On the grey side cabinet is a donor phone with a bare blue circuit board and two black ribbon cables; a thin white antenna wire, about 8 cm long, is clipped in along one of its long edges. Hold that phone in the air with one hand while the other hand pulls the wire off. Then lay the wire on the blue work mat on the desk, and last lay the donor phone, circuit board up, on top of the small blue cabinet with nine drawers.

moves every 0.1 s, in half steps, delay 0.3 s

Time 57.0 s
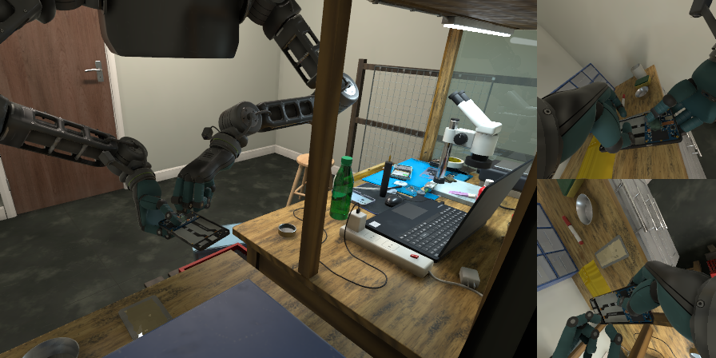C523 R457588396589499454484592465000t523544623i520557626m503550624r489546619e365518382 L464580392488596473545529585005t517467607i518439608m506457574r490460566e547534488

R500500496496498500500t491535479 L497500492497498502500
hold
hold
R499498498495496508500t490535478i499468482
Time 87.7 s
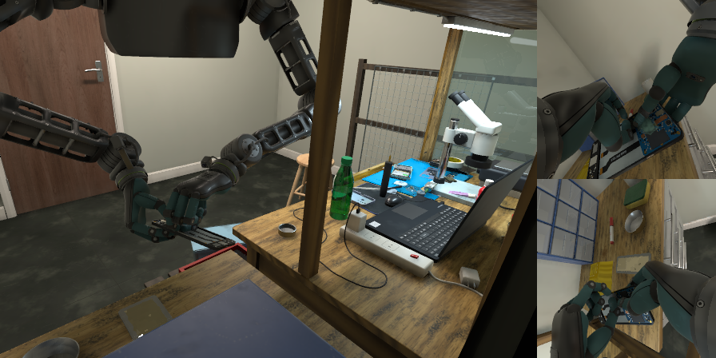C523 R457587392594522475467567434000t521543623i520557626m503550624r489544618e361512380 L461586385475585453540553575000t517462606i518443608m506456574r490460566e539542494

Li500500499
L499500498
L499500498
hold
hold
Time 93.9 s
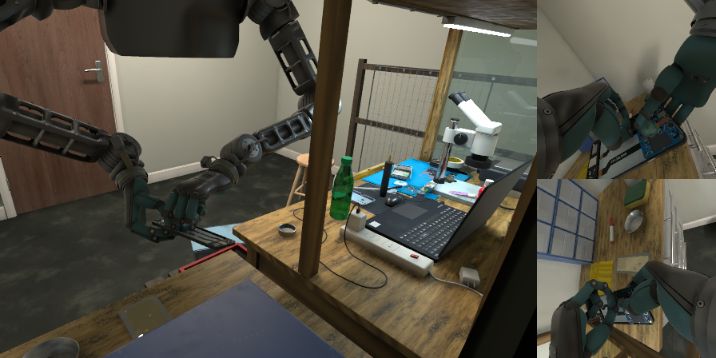C523 R457587392594522475467568434000t521543623i520557626m504551625r489545618e361512380 L460586384474585454540553575000t518459606i520446608m507456566r490459558e539542493

L500500500499500498500m500499498r500499499
L501498502496498498500
L501496502495498496500
L499496503497498495500
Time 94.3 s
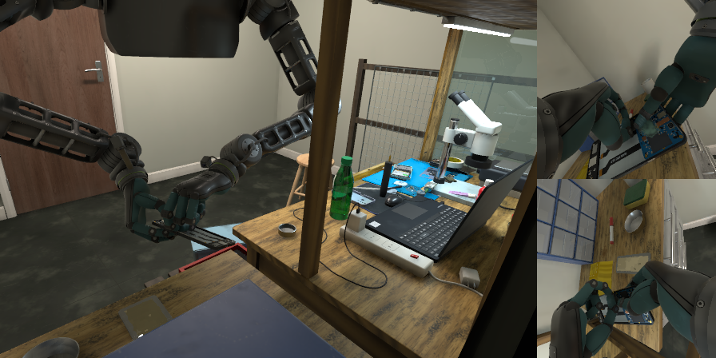C523 R457587392594522475467568434000t521543623i520557626m504551625r489545618e361513380 L460586384474585454540553575000t518459606i521446608m507456564r490458557e539542493

L501496502496498493500
L501496502495498496500
Rt491536477m501491495r501498499
hold
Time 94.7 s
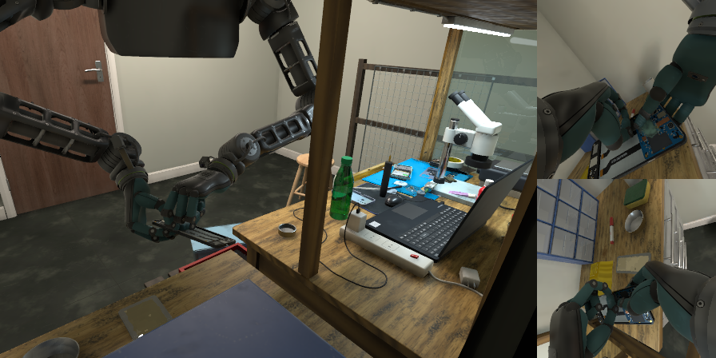C523 R457587392594521475467567434000t521543623i520557626m504551625r489545618e362513380 L461585384478584451540553574000t518459606i521446608m507455562r490457556e537543495

hold
hold
Ri498469482m499492495r500499499 L499496503496500498500
L499494503492498495500
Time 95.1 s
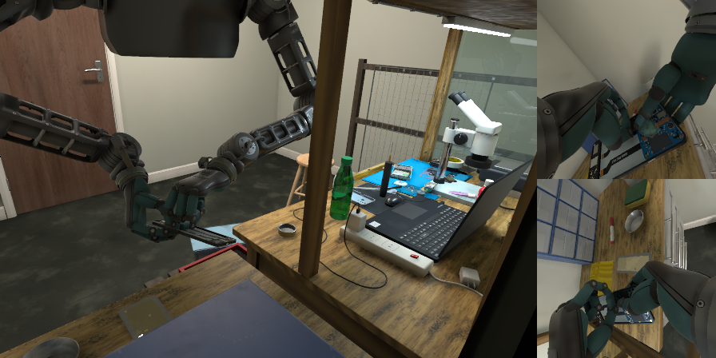C523 R457587392595521475467567434000t521543623i520557626m506551625r489546619e362513380 L461585384479584450540554574000t518459606i521446608m507455562r490457556e536544496

L500494504490498495500
Ri498470483m501489494r500496498 L500494504490496495500
L502492503490496495500
L501492502490496495500
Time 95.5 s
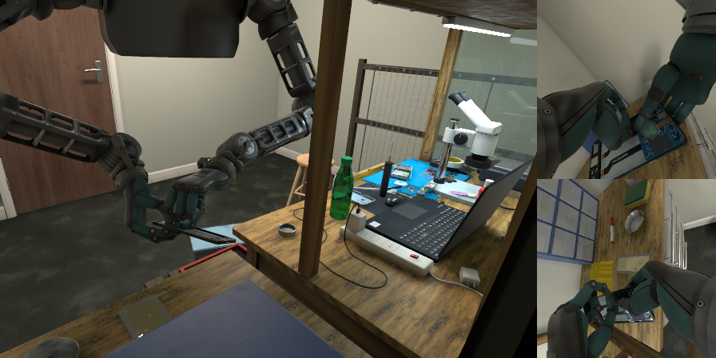C523 R457587392595521475467567434000t521543623i521557626m504552625r489548619e362513380 L461584384481582447541556572000t518459606i521447608m507455562r490457556e535545498

L501490502490498495500t501489493i501511492
Ri498471484m500490495r501494497 L500490504491498494500
L502490503491496494500
L502494503491496494500t501489493i502510494
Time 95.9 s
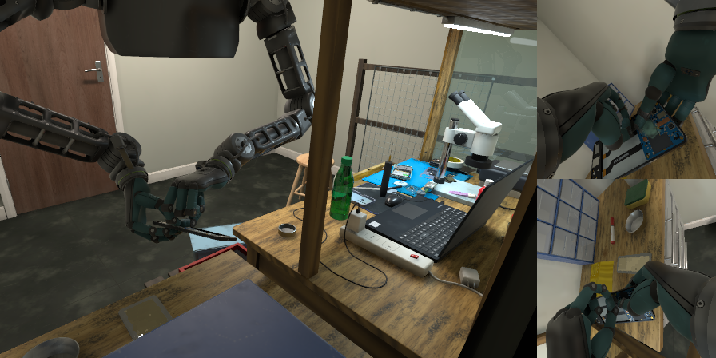C523 R457587392595521475468567433000t520542623i521556626m505553625r488549620e361512380 L461584384486579440541560569000t518459606i521447608m507455562r490457556e530548503

L500496504493498497500t501489494
L501494502
L501494502
L501494502
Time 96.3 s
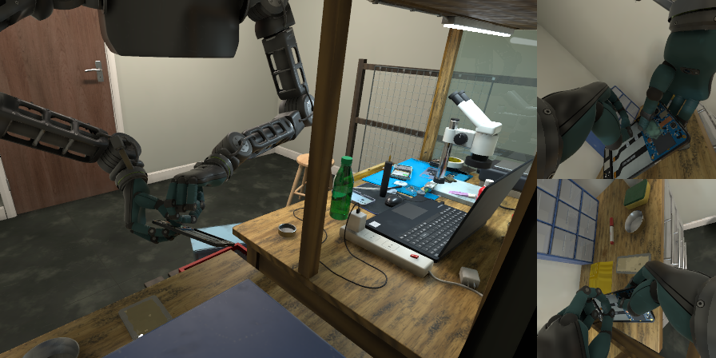C523 R457587392594522475467567434000t520542623i521556626m505552625r489548619e361512380 L461582385490576435542562566000t518458606i519448607m507455562r490457556e526550507

L500492504
L502490503t501491494i501509495m500499499r500499499
L504490502t500496497i500503498m500499498r500499498
L504492502t500500499i499500500m500499499r500499499
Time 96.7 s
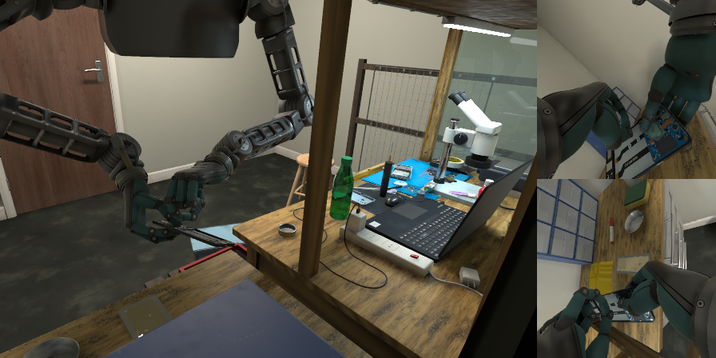C523 R457587392594522475467567434000t520542623i521556626m505552625r489548619e361512380 L462580385490575435542563566000t518458606i520448607m507455562r490457556e525550508

L501494502i499500500m500501503r500501502
Lm500501505r500502504
Lt500499499m500501505
Lr500501503
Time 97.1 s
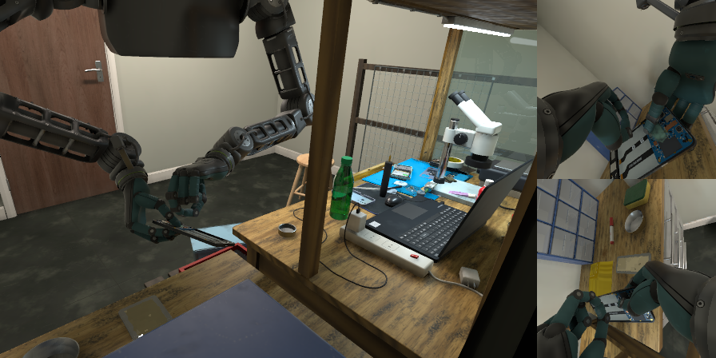C523 R457587392594522475467567434000t520542623i521556626m505552625r489548619e361512380 L462578386490575435542563566000t518459606i519448607m507454561r490456555e527550508

Lm500501502
L499506498506504506500t500500499i500499500m500501503r500501502
L499510498509510511500t500502500i500497500m500501505r500501504
L501514494511512514500t500504501i499496501m499500506r500501506
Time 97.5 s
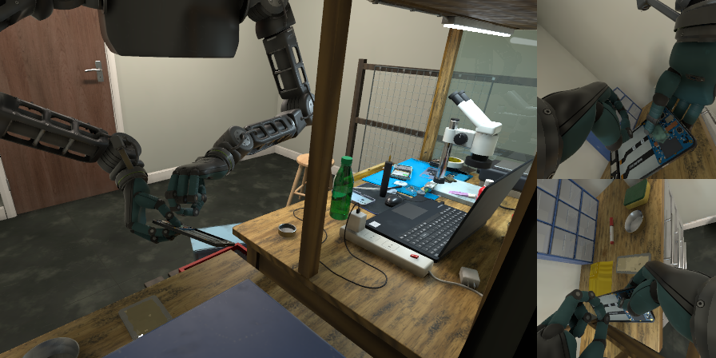C523 R457587392594522475467567434000t520542623i521556626m505552625r489548619e361512380 L462578386490575435542563566000t518460606i519447608m507456566r490458559e527549508

L500516496512512516500t500503501i499497500m499500505
L497516495511510514500m500500502
L500516496510508512500m500500501
L500512496507506507500
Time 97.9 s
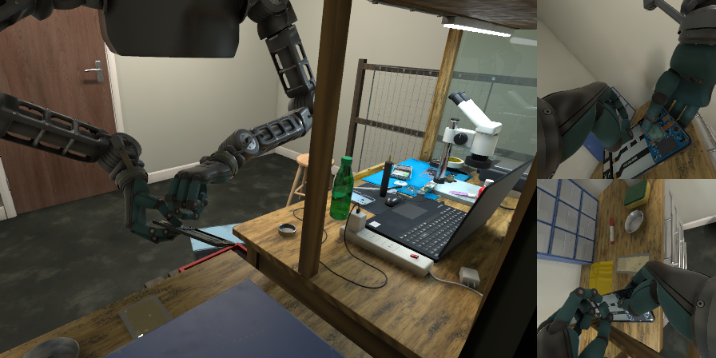C523 R457587392594521475467567434000t520542623i521556626m505552625r489548619e361512380 L462581386480578441541561567000t517462606i519444608m506457572r490460564e532547504

L500510496
L497506495
L496506498t500499500
L499506498
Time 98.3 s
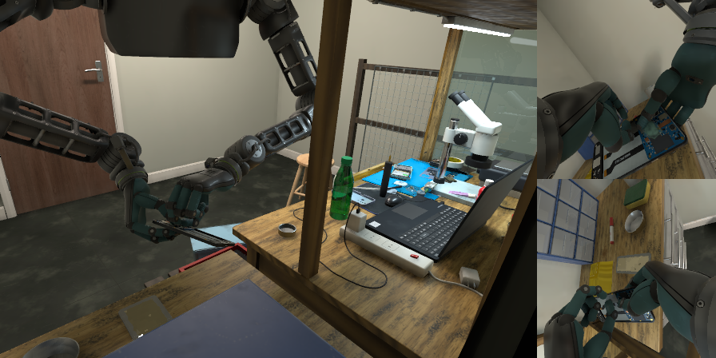C523 R457587392594521475467567434000t520542623i521556626m505552625r489548619e361512380 L461583385472580447541560569000t517463606i518443608m506457574r490460566e538544499

hold
L499502498
hold
hold
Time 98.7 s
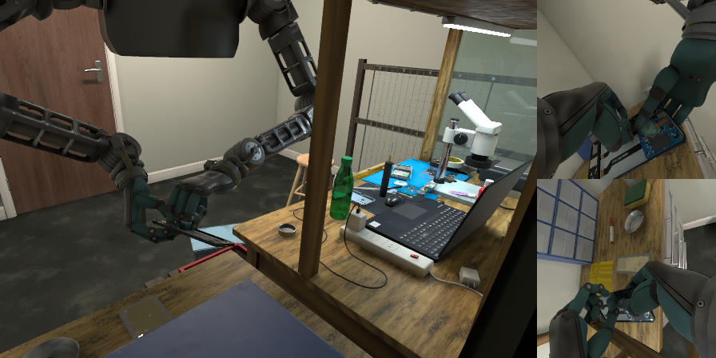C523 R457587392594522475467567434000t520542623i521556626m505552625r489548619e361512380 L460585385472580447541560569000t517462606i518443608m506457574r490460566e537544498

hold
hold
Rm500489494
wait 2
L500502500
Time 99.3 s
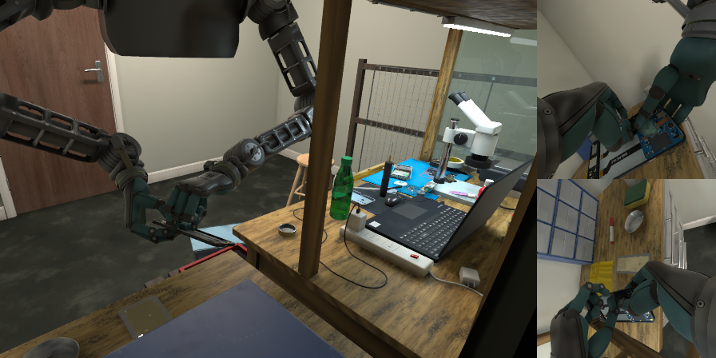C523 R457587392594522475467567434000t520542623i521556626m505552625r489548619e361512380 L460585384472580447541560569000t517462606i518443608m506457574r490460566e537544498

hold
hold
hold
Lt500496500i500504500
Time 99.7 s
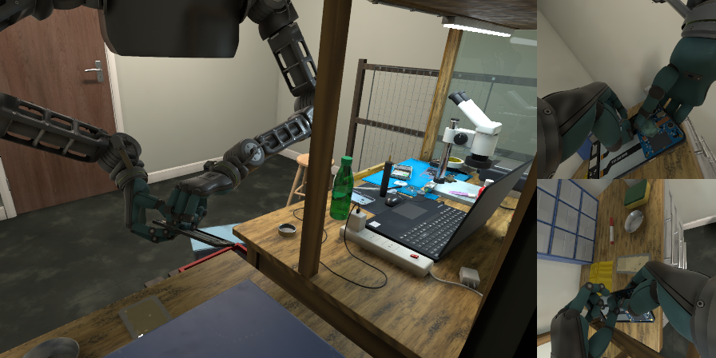C523 R457587392594522475467567434000t520542623i521556626m504552625r489547619e361512380 L460585384472580447541560569000t517462606i518443608m506457574r490460566e537544498

hold
Lt500496500i501504500
Lt500500499i500501499
Lt501497497i501504497m500500499r500500499
Lt501495497i501506497m500500498r500500497
Lt501494497i501506497m500500497
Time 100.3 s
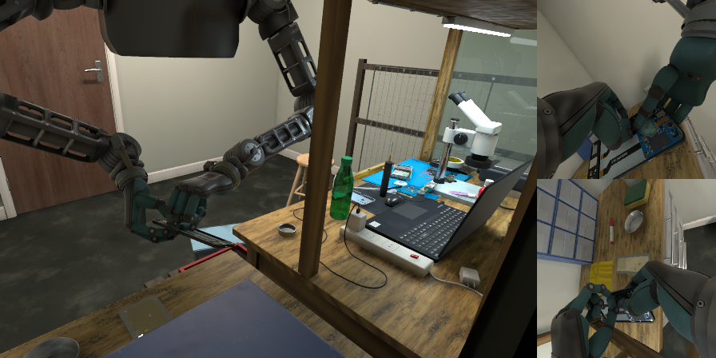C523 R457587392594522475467567434000t520542623i521556626m504552625r489547619e361512380 L460585384472580447541560569000t517460607i519445609m506457574r490460566e537544498

Lt501494497i501507497m500500497r500500497
Lt501493496i501507496r500499498
Lm500499498r500499498
Lt501492495i502508495m500499498
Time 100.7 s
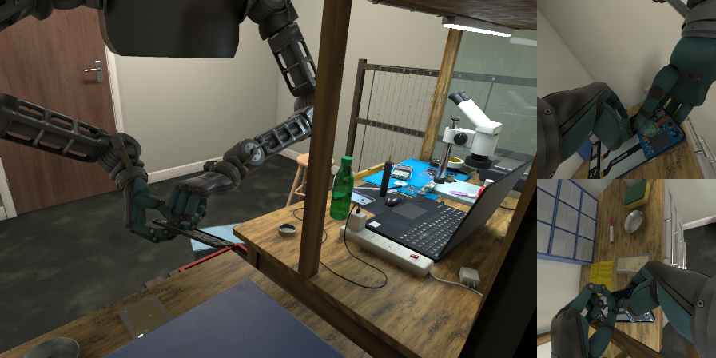C523 R457587392594522475467568434000t520542623i521556626m504552625r489547619e361512380 L460585384472580447541560569000t518459606i519446608m506457571r490460563e537544498

hold
Lt501491494i502509494m500500498r500500499
L500500500
Lt500490494i500511493r500500499
hold
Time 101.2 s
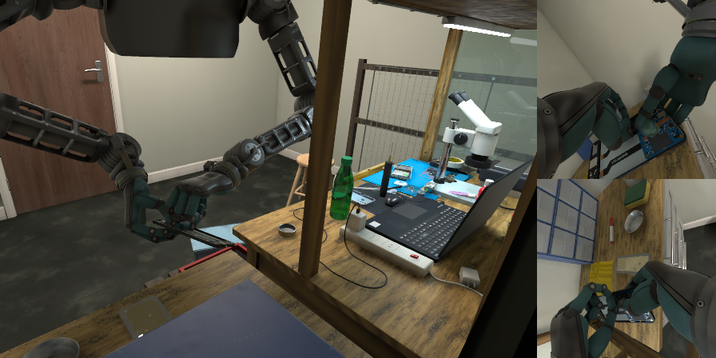C523 R457587392594522475467568434000t520542623i521556626m504552625r489547619e361512380 L460585384472580447541560569000t518459606i521446608m506456568r490459561e537544498

L501500502t501489493i500512492m500500499r500499499
L501498502497500499500t502491495i501509495
L503496501496498498500t502494497i501506497
Lt501497498i500503498m500500501r500501501
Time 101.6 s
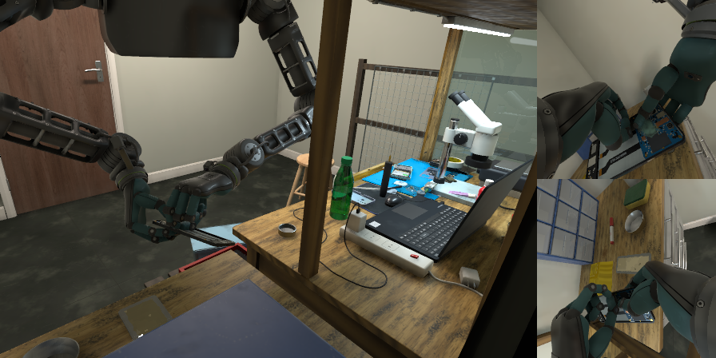C523 R457587392594521475467567434000t520542623i521556626m504552625r489547619e361513380 L460585384472580447541560569000t517459606i520447608m506456567r490459560e537544498

L501496502496498498500m500500502r500501502
L501496502
Li501503498m500500503r500500502
Lt501497499
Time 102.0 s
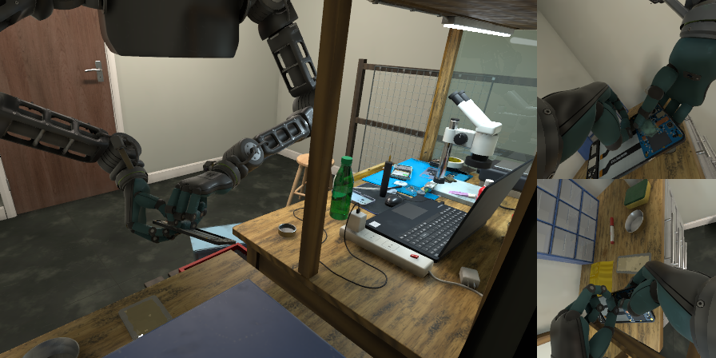C523 R457587392595521475467567434000t520542623i521556626m504552625r489547619e361512380 L461585385473579445541561568000t517459606i519447608m506456567r490458560e536545499

hold
hold
L501496502497498499500t500497498i500503498
L501496502493498497500t500496498i500504498
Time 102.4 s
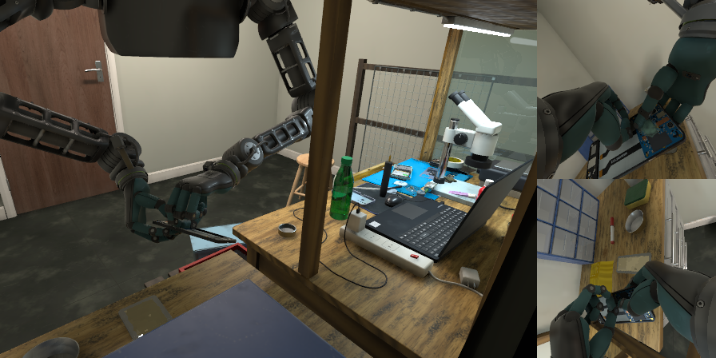C523 R457587392595521475468567434000t520542623i521556626m504552625r489548619e361512380 L461584385473579444540561568000t518459606i519447608m506456570r490459562e535545500

L499496503493498497500t501495498
L499496503493496497500t501495497i501505497m500500499r500500499
Lt501494497i501506497
Lt501493496i501507496m500500499
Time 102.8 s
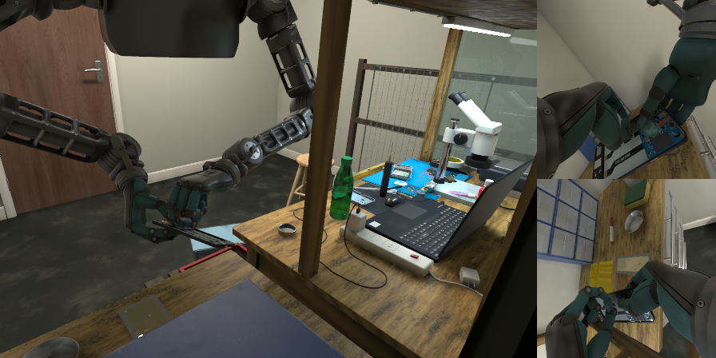C523 R457587392594522475467567434000t520542623i521556626m504552625r489547619e361512380 L461583385475577442541563566000t517459606i519447608m506456570r490459562e534546502

Lt501495497i501505497m500500497r500500497
Lt500498499i500502499
hold
L501502502502502503500t500500499i500501499m500500501r500500501
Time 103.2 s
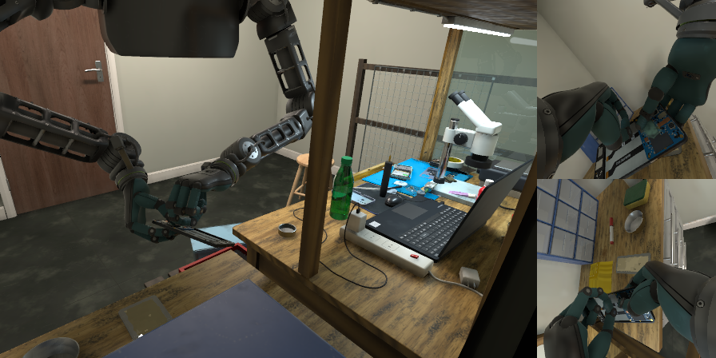C523 R457587392594522475467567434000t520542623i521556626m504552625r489547619e361512380 L461583385476576440540564566000t517458606i519447608m506456569r490459561e531548504

L503502501504506507500t500503500i500498500m500499503r500501505
L502502499507506507500t501504500i500496500m500500505r500501506
L500500496506506506500m500499504r500501506
L498502497m500500502r500500503
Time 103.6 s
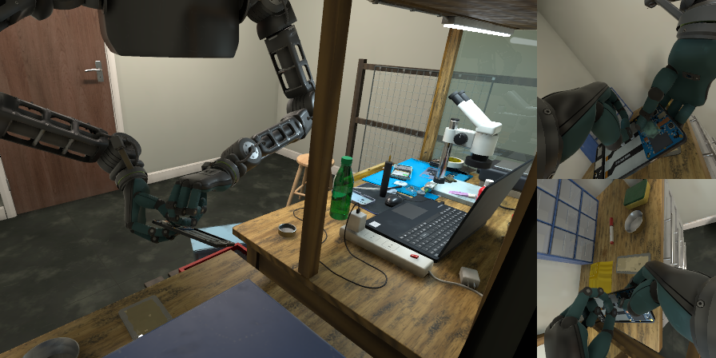C523 R457587392594522475467567434000t520542623i521556626m504552625r489547619e361512380 L461583385475577441540564566000t517459606i519447608m507456567r490459559e532547504

L500504496m500500502
L498506497m500501503
L498506497
L498504497
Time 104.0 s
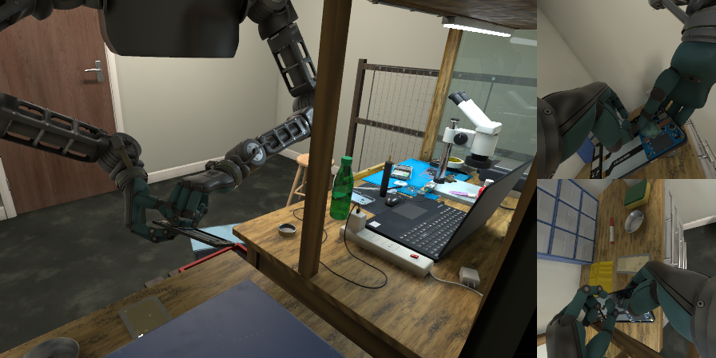C523 R457587392594521475467567434000t520542623i521556626m504552625r489547619e361512380 L461584385470578444540563567000t518463606i519443608m507456572r490460566e536545500

hold
L499502498
L501502497
hold
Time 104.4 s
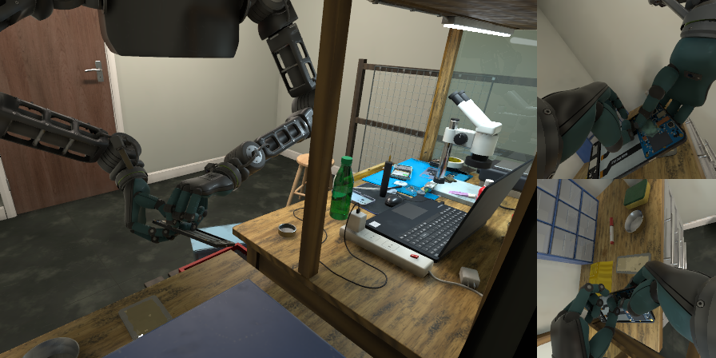C523 R457587392594522475467567434000t520542623i521556626m504552625r489547619e361512380 L460585384470577444540563566000t518463606i519443608m507456574r490460566e535545500

hold
hold
Lt499496501i500505500
hold
Li500505500
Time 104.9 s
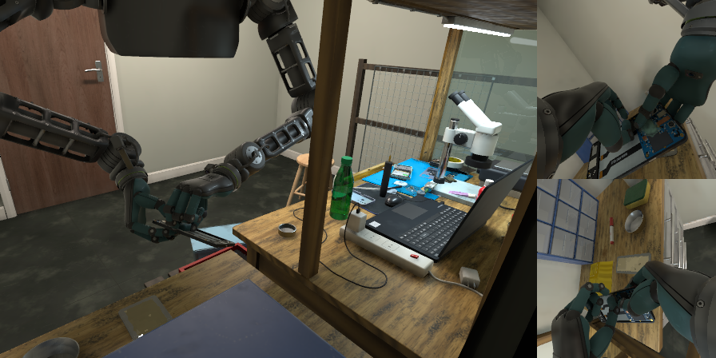C523 R457587392594522475467567434000t520542623i521556626m504552625r489547619e361512380 L460585384470577444540563566000t518463606i519443608m507456574r490460566e535545499

Lt500499499i500501499
Lt501495496i501505496m500500497r500500498
Lt502490493i502508494r500500497
Lt502489492i502509493m500500497r500500497
Lt502488493i502510494m500500497r500500497
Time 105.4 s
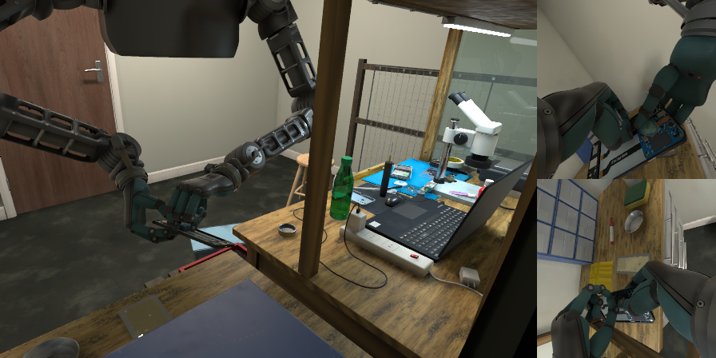C523 R457587392594522475467567434000t520542623i521556626m504552625r489547619e361512380 L460585384470577444540563566000t517461607i519447609m507456574r490460566e535545499

Lm500500497r500500497
Lm500500497r500500497
Li502510494m500500497r500500497
hold
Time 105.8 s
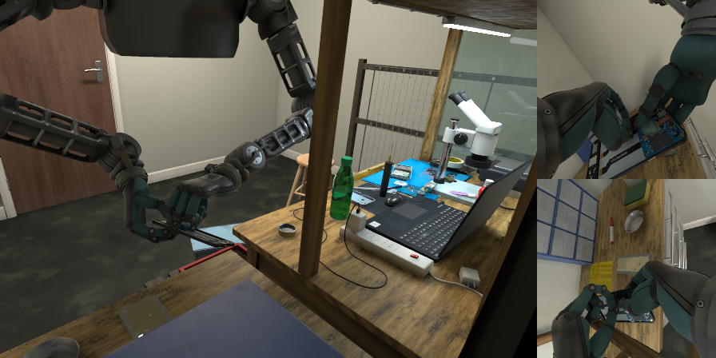C523 R457587392594521475467567434000t520542623i521556626m504552625r489547619e361512380 L460585384470578444540563567000t518460606i520448607m507456571r490460563e535545499

Lm500500497r500499497
L500500500500498500500
L498498501499498498500m500500497
L499496503495496496500m500499498r500499499
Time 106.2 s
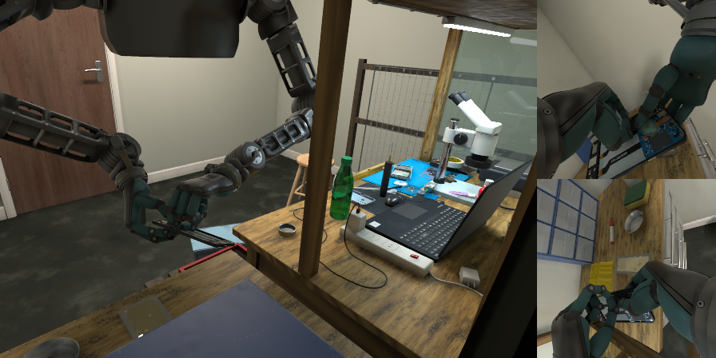C523 R457587392594521475467567434000t520542623i521556626m504552625r489547619e361512380 L460585384470577444540563566000t518460606i519448608m507456567r490460559e535545499

L499494503494496494500
L499494503494496494500
L499494503494496494500t502488493i502510494m500499499r500499499
Rr500494496 L500494504
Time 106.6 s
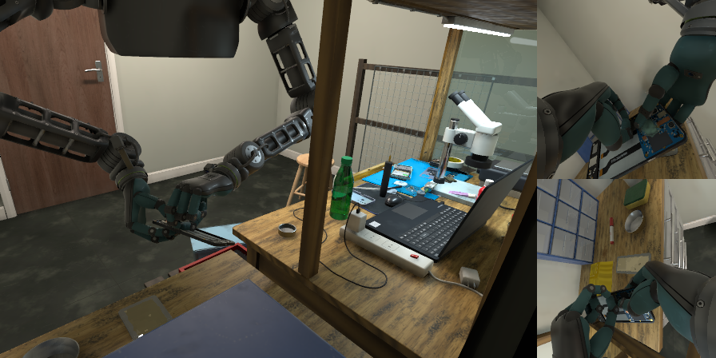C523 R457587392594521475467567434000t520542623i521556626m504552625r489547619e361512380 L461585384472577443540564566000t518460606i520448608m507456564r490458557e533546501

L500496504497498499500
L503500501t501491495i502508495r500500501
Lt500494497i501505497m500501502
Lt500496498i501504498m500501504r500501503
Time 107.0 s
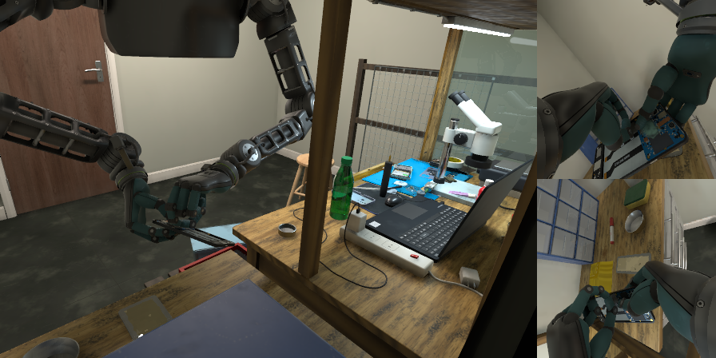C523 R457587392594521475467567434000t520542623i521556626m504552625r489547619e361512380 L460583385476576439540565565000t518459606i519448608m507455563r490457556e530548504

L511488510505498497500m500501505r500501504
L528468530516494495500r500501504e564468500
L552466560527484495500m500500503
L570486586536470497500
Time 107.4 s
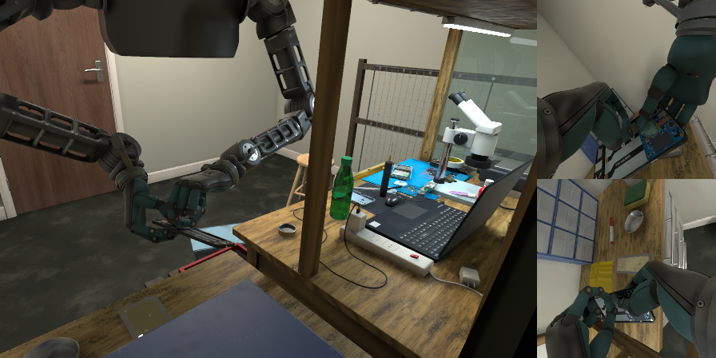C523 R457587392594522475467567434000t520542623i521556626m504551625r488547618e361512380 L461583385476575439540565565000t518459606i519448608m507456564r490457557e530548505

L577508603542460499500
L581514607543456501500e524474584
L585516605542454499500e521470579
L583520609539454499500e517468576
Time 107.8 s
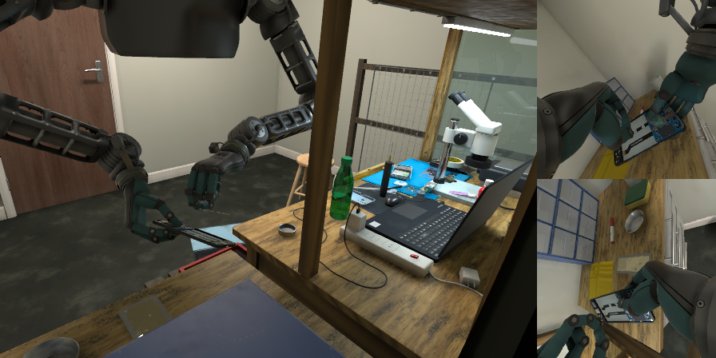C523 R457587391594521475467567434000t520542623i521556626m504551625r488547618e361512380 L471579396486585450533552579000t518459607i519448608m507456569r490458561e541542510

L572526615535454499500e510466579
L564534620529454498500e503464581
L554542624523454495500e497462582
L542548627517456494500
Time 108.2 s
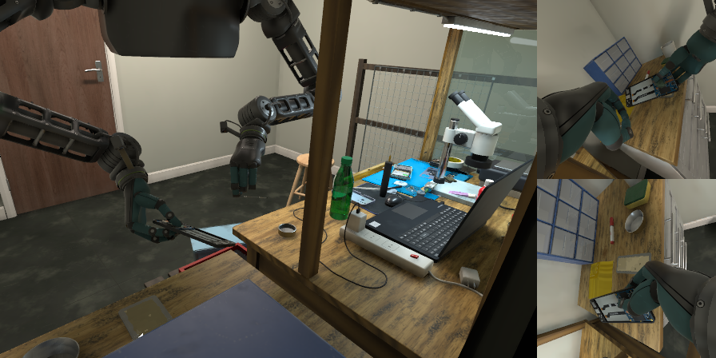C523 R457587392594521475467568434000t520542623i521556626m504551625r488547618e361512380 L488582418497597475505525597000t518459607i519448608m507456569r490458561e546536527

L530554630512458493500
L520560629504460491500
L513564629501460490500
L508564630500462488500e472476553
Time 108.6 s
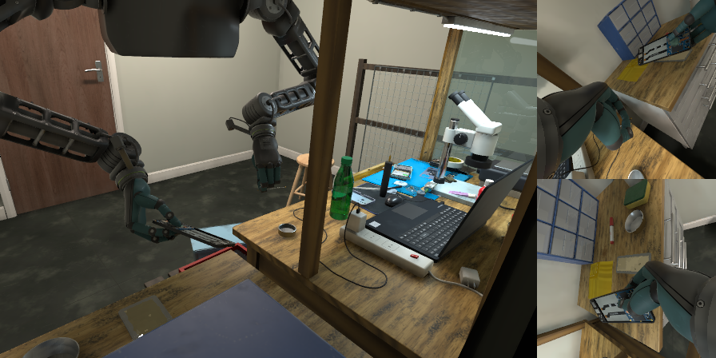C523 R457587392594522475467568434000t520542623i521556626m504551625r488547618e361512380 L500590444505600492474509596000t518459607i519448608m507456569r490458561e546528544

L511562630498460489500e473480543
L517560629498460489500e474482538
L530554627498458489500e478482533
L545544625500456488500
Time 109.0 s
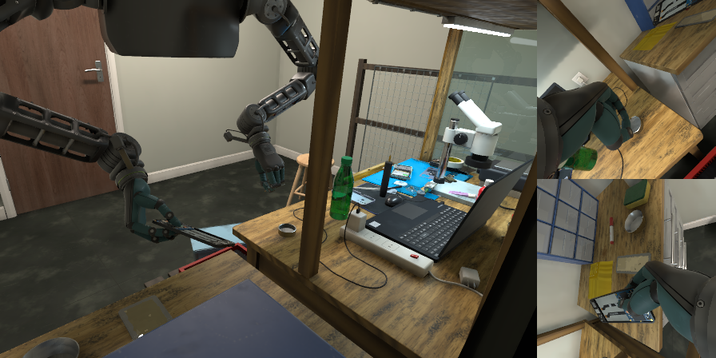C523 R457587392594522475467568434000t520542623i521556626m504551625r488547618e361512380 L504603471513599497449510585000t518459607i519448608m507456569r490458561e542521558

L566534619500454488500
L582522612501454490500
L596510600499454491500
L607500591500454493500
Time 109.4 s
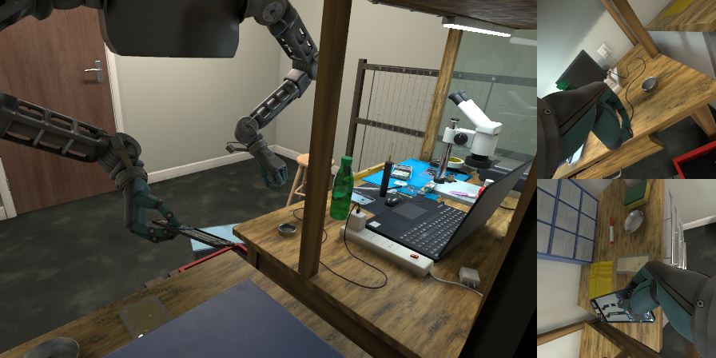C523 R457587392594522475467567434000t520542623i521556626m504551625r488547618e361512380 L513614501522598501424516563000t518459607i519448608m507456569r490458561e537515566

L614496584502456492500e547452492
L619492581502456492500
L620490578500456493500
L618490579501456494500
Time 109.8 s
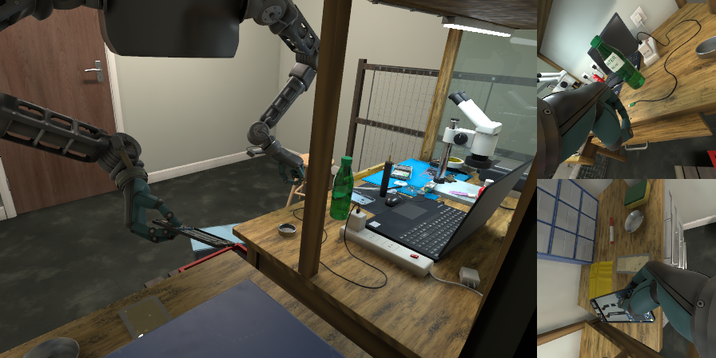C523 R457587392594522475467568434000t520542623i521556626m504551625r488547618e361512380 L530616520526596507411521539000t518459607i519448608m507456569r490458561e542509567

L620490578501456494500
Ri498470483m501489494r502496498 L619490576501456494500
L621492575501458494500
L622494574502464496500
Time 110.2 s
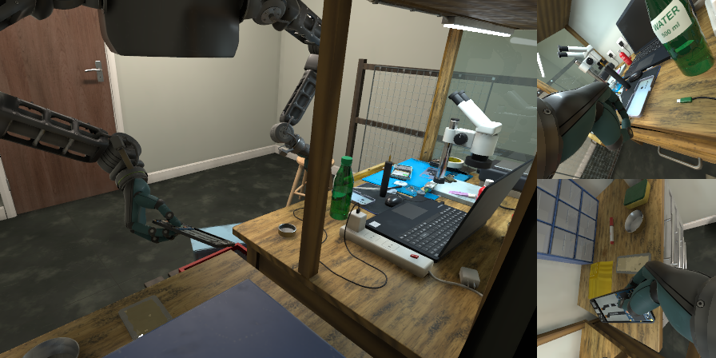C523 R457587392594521475467568434000t520542623i521556626m504551625r488547618e361512380 L555615537527595516404525510000t518459607i519448608m507456569r490458561e552498564

Rm503488493r500498499 L626496569500474500500
L631500562496484505500
L627508548494498509500
L620514529492516514500
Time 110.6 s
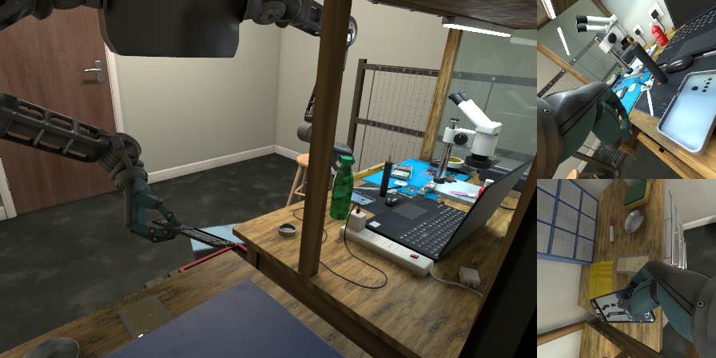C523 R457587392594522475467568434000t520542623i521556626m502551625r489547618e361512380 L580613553525594524406529483000t518459607i519448608m507456569r490458561e560489558

L601518517492526517500
L582514510493526516500
L552510507495518510500
L523506502
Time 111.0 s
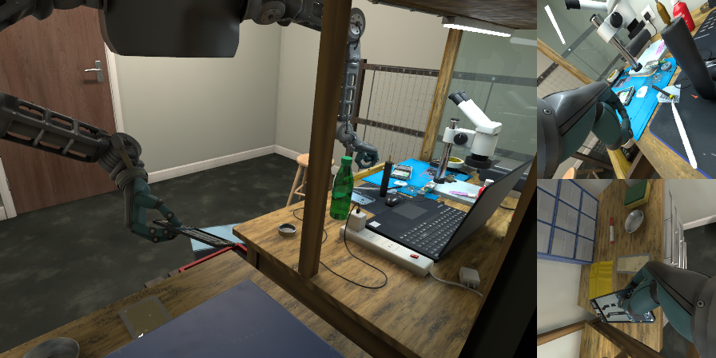C523 R457587392594522475467568434000t520542623i521556626m501551624r489547619e361512380 L606615562518596520405522480000t518459607i519448608m507456569r490458561e564485554

hold
hold
L500500500500500500500
hold
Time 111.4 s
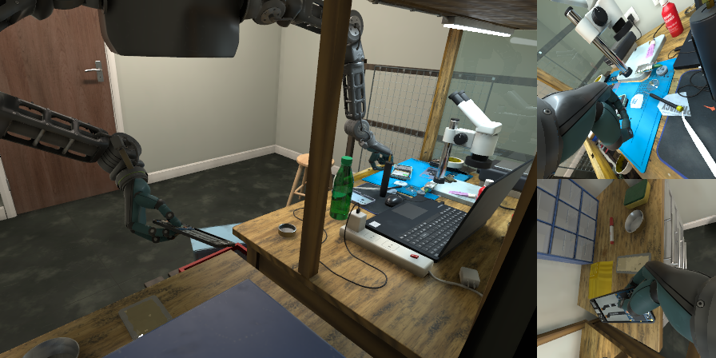C523 R457587392594522475467568434000t520542623i521556626m502551624r489547619e361512380 L618617564512598515401514492000t518459607i519448608m507456569r490458561e562487555

Rr500497498
L503508498496500500500
L510520494488500503500
L514530491482498504500
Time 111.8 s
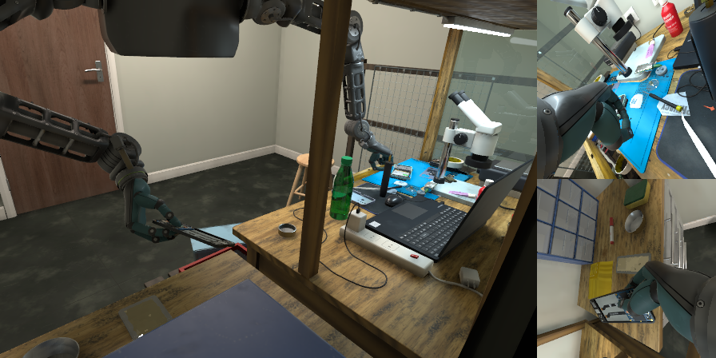C523 R457587392594522475467567434000t520542623i521556626m502551624r489547619e361512380 L618617564513598515401514492000t518459607i519448608m507456569r490458561e562488555

L515530493482498504500
L511528495488498503500
L508526497492500503500
L503524498e474536512
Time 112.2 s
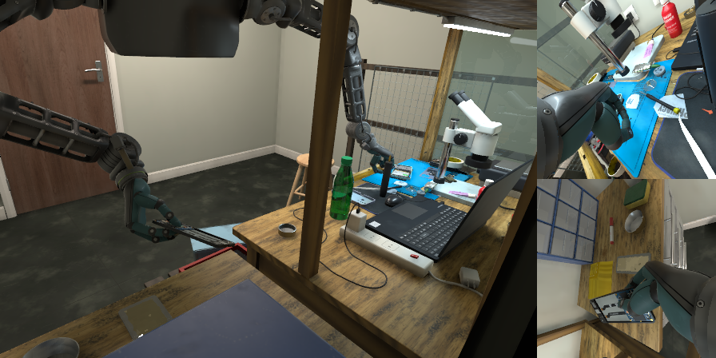C523 R457587392594522475467568434000t520542623i521556626m502551624r488547618e361512380 L620621562511599508401511490000t518459607i519448608m507456569r490458561e559492557

L500520500e476530510
L498514501e485520507
Lt499497498i501504497r500501501e494508501
hold
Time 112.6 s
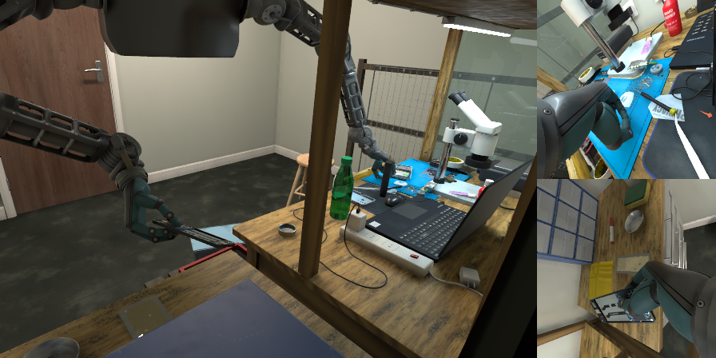C523 R457587392594522475467567434000t520542623i521556626m502551624r488547618e361512380 L622626561508600501401508489000t518459607i519448608m507456569r490458561e554500560

hold
hold
L499504498
L500506500
